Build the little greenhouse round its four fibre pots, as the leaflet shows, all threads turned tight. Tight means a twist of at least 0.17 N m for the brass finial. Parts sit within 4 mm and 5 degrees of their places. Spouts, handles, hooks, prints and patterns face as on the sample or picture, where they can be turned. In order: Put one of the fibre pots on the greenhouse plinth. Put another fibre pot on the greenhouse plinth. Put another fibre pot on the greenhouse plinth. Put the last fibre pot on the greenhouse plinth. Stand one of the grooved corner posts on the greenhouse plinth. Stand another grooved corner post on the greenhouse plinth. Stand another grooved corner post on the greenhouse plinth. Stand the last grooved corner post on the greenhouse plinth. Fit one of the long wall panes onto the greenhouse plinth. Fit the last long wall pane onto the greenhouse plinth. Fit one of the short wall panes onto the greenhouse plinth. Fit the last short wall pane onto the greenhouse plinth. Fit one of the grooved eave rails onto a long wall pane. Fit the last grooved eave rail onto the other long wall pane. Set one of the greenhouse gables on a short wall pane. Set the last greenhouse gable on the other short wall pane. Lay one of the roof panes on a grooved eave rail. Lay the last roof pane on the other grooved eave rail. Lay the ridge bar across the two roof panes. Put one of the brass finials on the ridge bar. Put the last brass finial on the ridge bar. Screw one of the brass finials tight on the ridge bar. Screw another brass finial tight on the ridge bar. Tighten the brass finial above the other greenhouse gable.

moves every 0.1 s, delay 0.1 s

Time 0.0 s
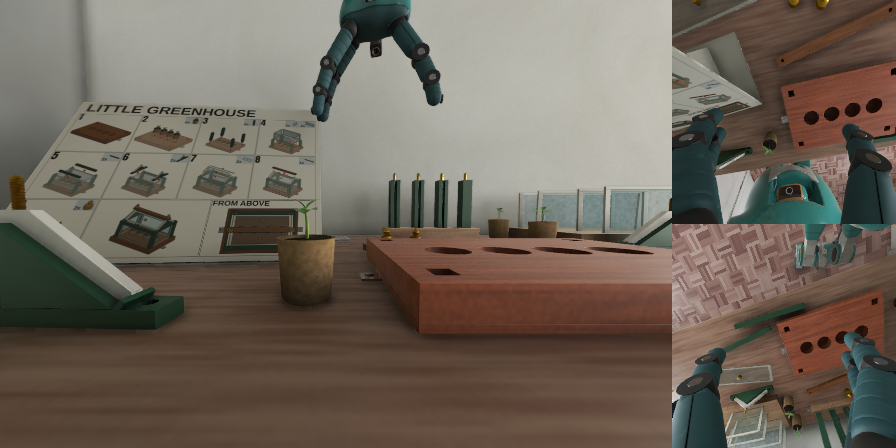C503 R578454275500600499403500526126t500425646i512574647m488574647e613417212 L511461326501600500597499474126t500575645i512426647m488426647e440422310 E515503

hold
R500498500 L500498500
R500493499e499493498 L500492499e501501504
R499485499e498484497 L500485499e502499506
R499480499501500500500e497478496 L500479499501500500500e502492504
R500475499e495475495 L500475499e503487502
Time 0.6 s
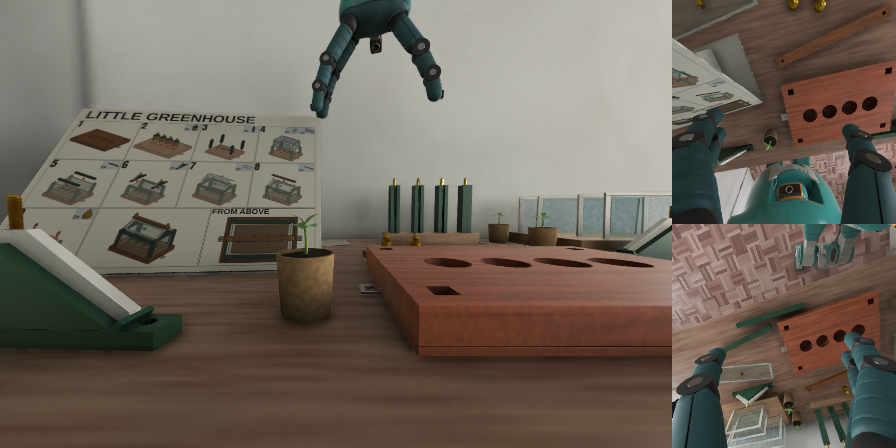C503 R578454274500600499403500526126t500425646i512574647m488574647e612418211 L511460325501600500597499474126t500575645i512426647m488426647e441426311 E515503

R500472499e493473495 L500472499e504485500
R500475499e494474496 L500475500500500500500e502483498
R500477500501500499500e495475495 L500477500e502482497
R500479500e495474494 L500478499501500500500e501482497
R499478499e494472494 L500477499e500480495
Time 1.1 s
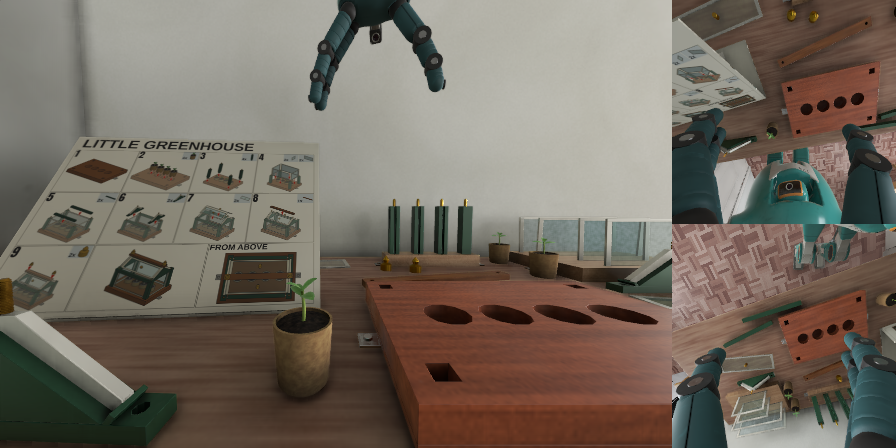C503 R577452272501600501403500526126t500425646i512574647m488574647e608415206 L511458323501600502597499474126t500575645i512426647m488426647e442429309 E515503

R500478499e493471493 L500477499e500478494
R500477499e492470492 L500477499e501478493
R500477499e491470492 L499478499500500500500e501479492
R500478499501500500500e490470492 L500478500e501479490
R500481500e489471492 L500481500e502480489
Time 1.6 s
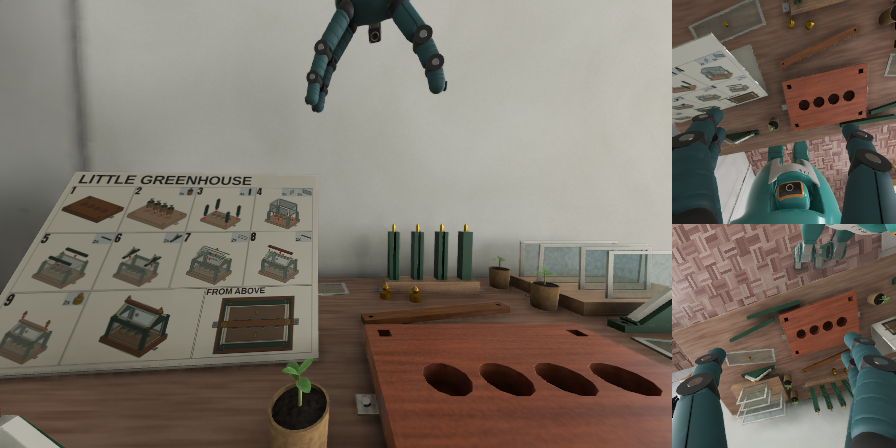C503 R577454269501600501403500526126t500425646i512574647m488574647e604415202 L510460321501600502597499474126t500575645i512426647m488426647e442433304 E515503

R500482501500500500500e488472494 L500483501e502481488
R500485502499500500500e487474497 L500487502e504484487
R501492503e487476498 L501494503499500500500e505489487
R501500505499500501500 L501501504498500500500e505497492
R501503504499500501500 L501505503e504503499
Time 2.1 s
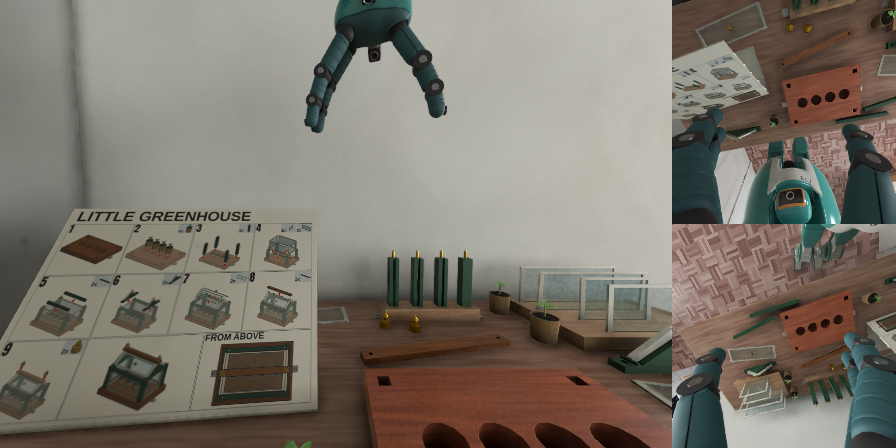C503 R577462269500600500403500526126t500425646i512574647m488574647e597415198 L510468320501600501597499474126t500575645i512426647m488426647e444439296 E515503

hold
L500497500
R500497498 L499495498501500500500
hold
E490502
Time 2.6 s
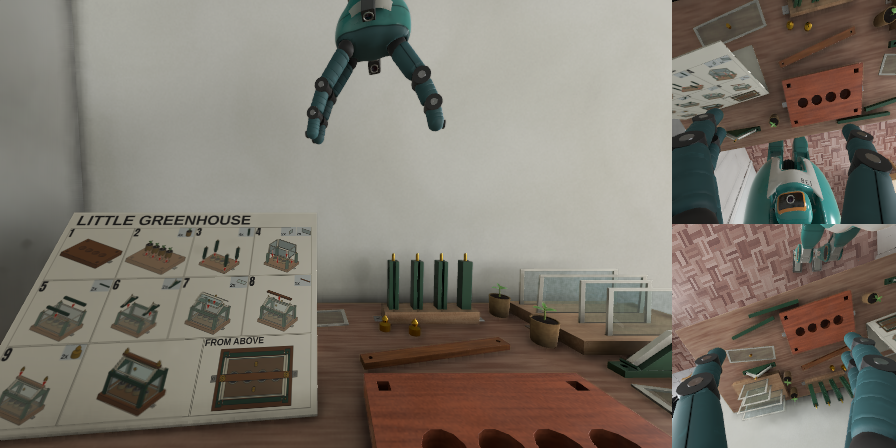C503 R577464270500600499403500526126t500425646i512574647m488574647e596415199 L510470321501600500597499474126t500575645i512426647m488426647e445440296 E515503

E465506
E434512
E412516
E409516
E428513
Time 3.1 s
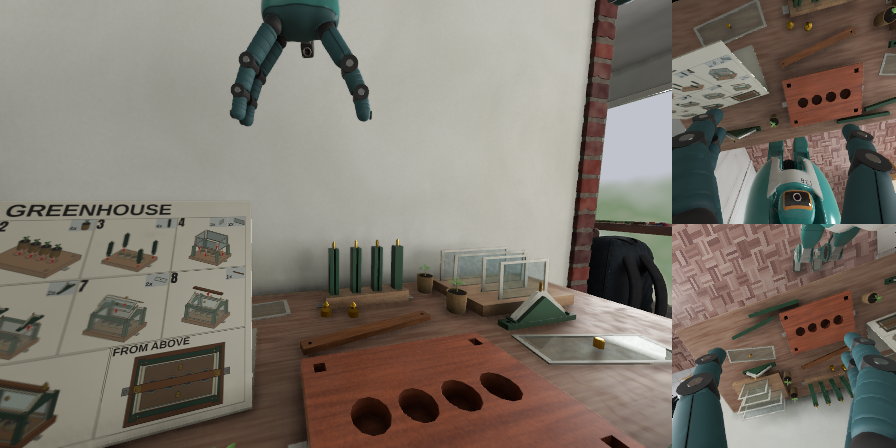C506 R559462293500600499400500494126t500425646i512574647m488574647e600413231 L479469319501600500600499507126t500575645i512426647m488426647e426439274 E496506

hold
hold
hold
hold
hold
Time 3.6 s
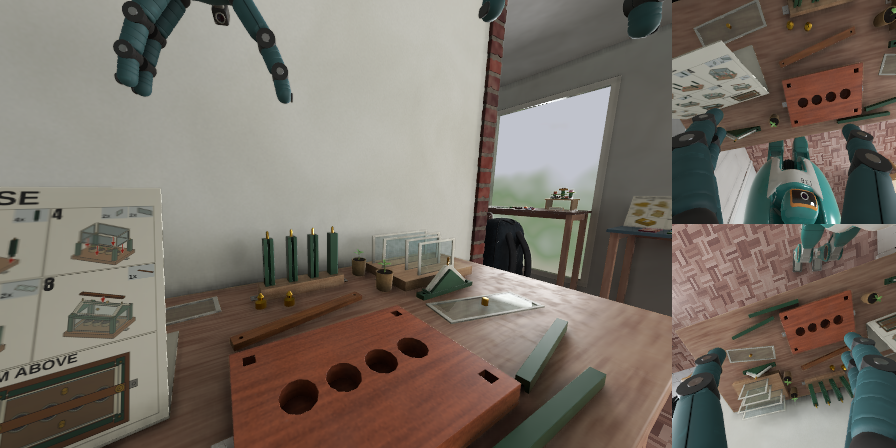C508 R548462301500600499402500479126t500425646i512574647m488574647e598413246 L466468315501600501598499521126t500575645i512426647m488426647e420438263 E488508

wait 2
E506500
E527500
E558500
E592500
E619500
E635500
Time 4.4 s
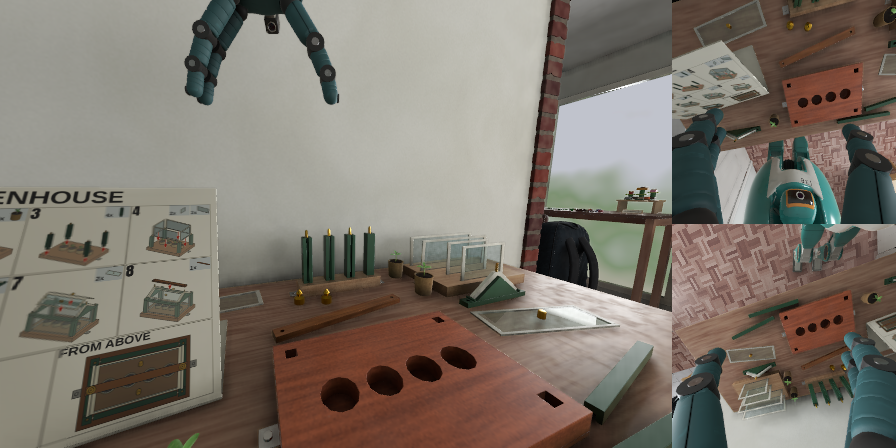C508 R562462289500600499400500499126t500425646i512574647m488574647e600413226 L484468320501600500600499501126t500575645i512426647m488426647e428438278 E500508

E637500
E625500
E600500
E565500
hold
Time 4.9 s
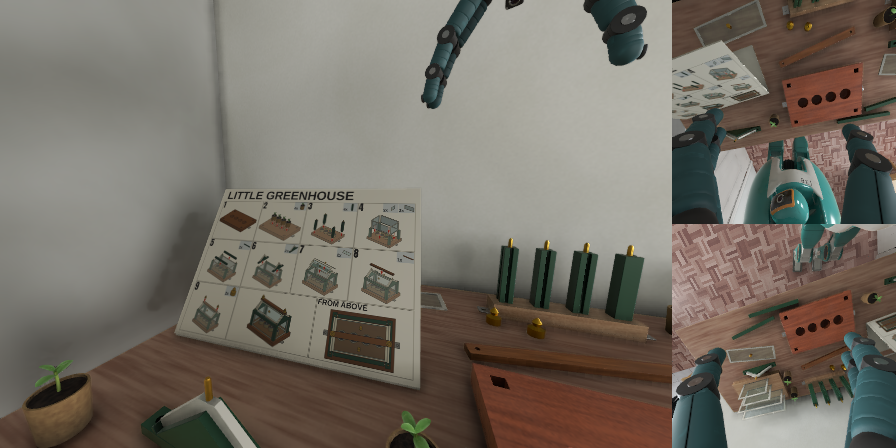C508 R588462231499600500425500566126t500425646i512574647m488574647e573413159 L550468306501600500575499434126t500575645i512426647m488426647e481438312 E541508

hold
hold
hold
hold
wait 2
E490500
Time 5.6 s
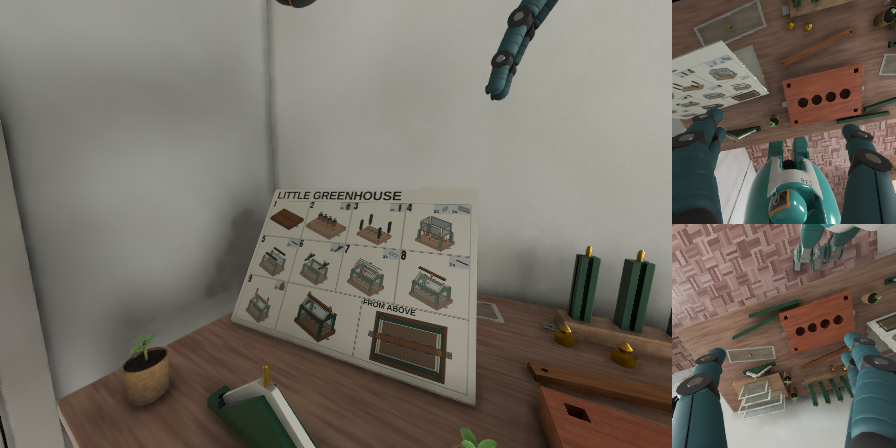C508 R588462224499600500430500571126t500425646i512574647m488574647e568413153 L556468302501600500570499429126t500575645i512426647m488426647e487438313 E546508

E467500
E436500
E403500
E376500
E359500
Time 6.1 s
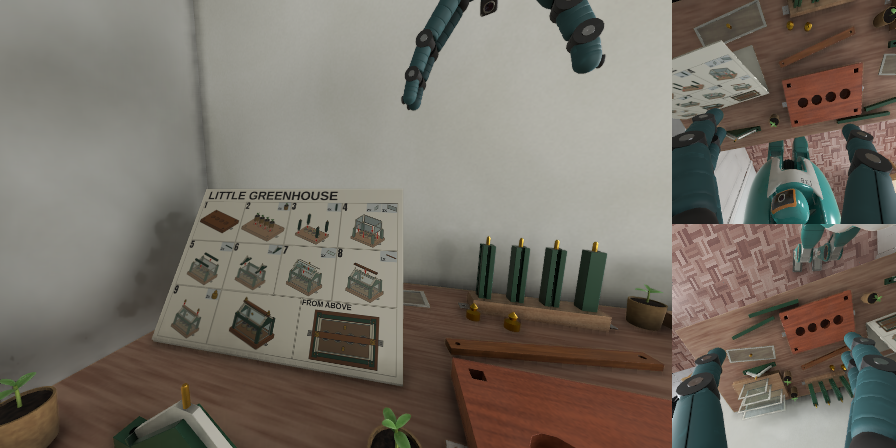C508 R583462256500600499409500542126t500425646i512574647m488574647e590413183 L525468318501600500591499458126t500575645i512426647m488426647e457438303 E525508

E354500
E360500
E378500
E406500
E442500
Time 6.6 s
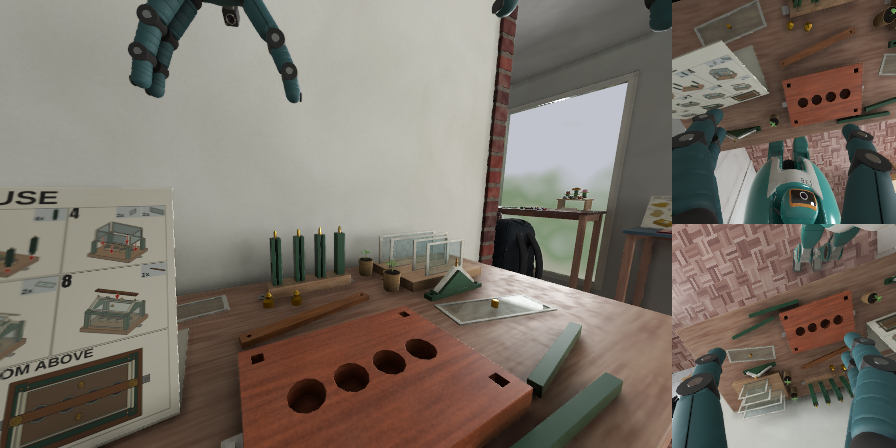C508 R546462302500600499403500476126t500425646i512574647m488574647e597413248 L463468314501600501597499524126t500575645i512426647m488426647e419438261 E486508

hold
hold
hold
hold
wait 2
R500500500500493499500e503506507 L501507496500497500500t500497500i500503500m500503500e494499496
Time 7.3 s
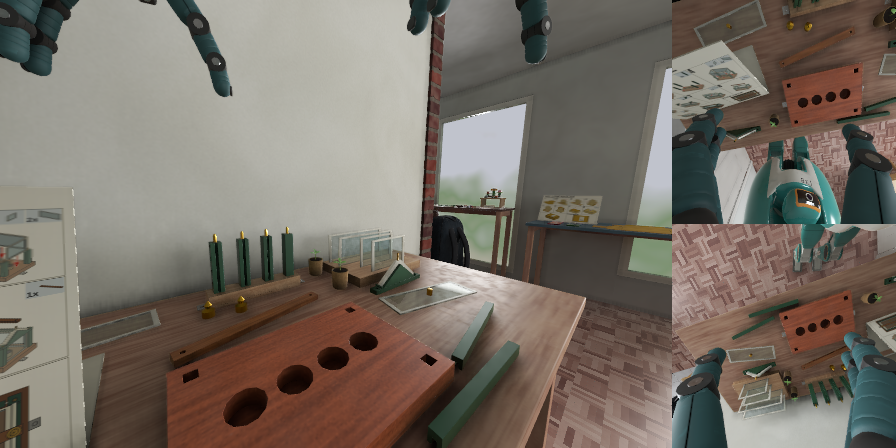C508 R535462308500600499407500462126t500425646i512574647m488574647e593413263 L451468308500600501593499538126t500575645i512426647m488426647e414438249 E478508

R500500500500484499500e506511513 L502517491500494500500t500489500i500511500m500511500e488497491
R500500500499472500500e507514516 L503530483500490500500t500488500i500512500m500512500e481496485
R500499500499461500500 L503541475500486500500t500490500i500511500m500511500e475502483
R500501500499454500500 L504552470499483499500t500492500i500511500m500511500e473511485
R499500499500451500500 L504555468500481499500t500494500i500511500m500511500
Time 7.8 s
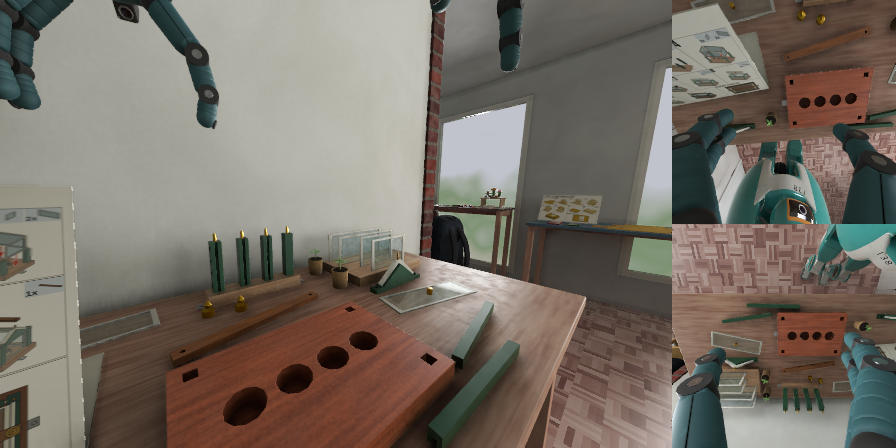C508 R535461308501600499430500429126t500425646i512574647m488574647e595417268 L452480301500600501586500551107t500563646i512439647m488439647e407437243 E478508

R499500500500451500500 L505556467500480500500t500494500i500511500m500511500e477521490
R500501500500456500500 L505556467499481499500t500494500i500511500m500511500
R501500500500467500500 L505556468499481499500t500493500i500511500m500511500
R500500500500479499500 L505556468500480500500t500492500i500511500m500511500
R500500500500490499500 L505552469500482500500t500492500i500505500m500505500
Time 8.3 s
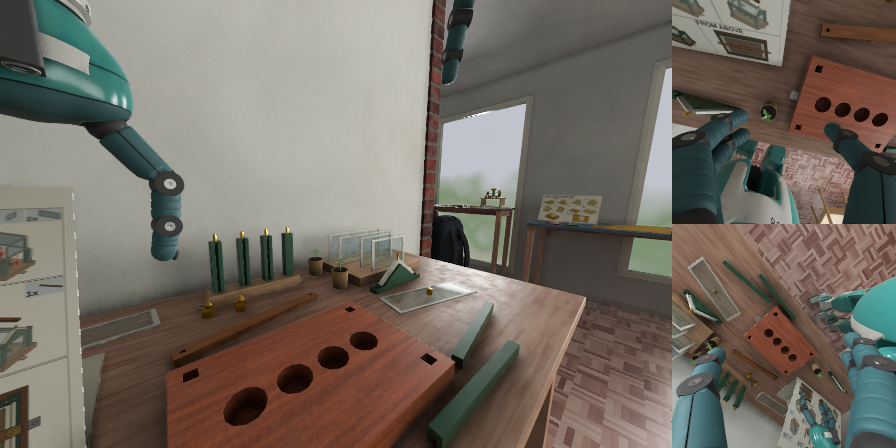C508 R535461308501600499508499400126t500425646i512574647m488574647e596420271 L455514282501600501559499581079t500552646i512457647m488457647e394450238 E478508

R500500500500497500500 L505546473500484499500t500491500i500504500m500505500
R500500500 L503534480500488499500t500491500
L502521488499492500500t500500499i500503500e499507501
L501510494t500489498i500512498m500511498
L501502498500499500500t500498500i500502500m500502500
